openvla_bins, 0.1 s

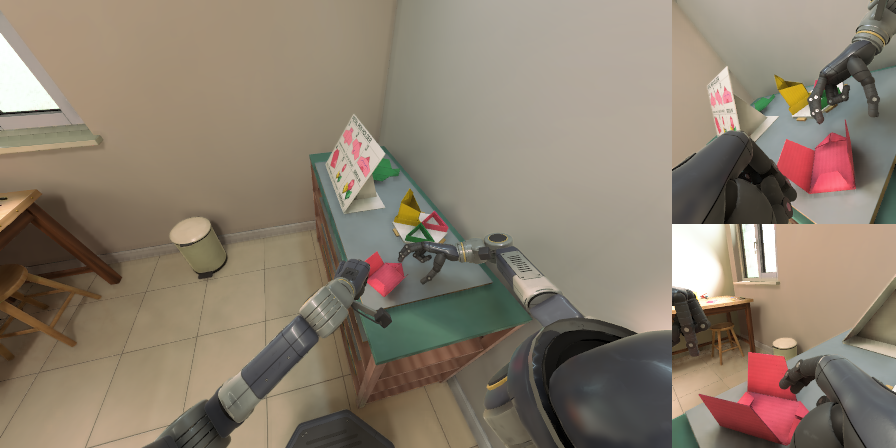R 239 140 714, -63 73 26, -65 -68 33, 76, tips 15 2 124, 23 91 125, 6 96 125, -10 40 66, -21 39 60. L 74 166 634, 21 48 85, -34 85 -40, 0, tips 21 -44 80, 17 -48 125, 6 -43 75, -10 -40 66, -22 -39 59. Base. Camera 675, 0 -72 -70

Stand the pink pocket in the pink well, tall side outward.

128 129 128 128 128 128 152 128 133 128 128 123 128 128 124 128 128 128 128 128 128 128 128 128 128 128 128 128 0 128 128 128 128 128 128 128 128 128 128 128 128 128 128 128 128 128 128
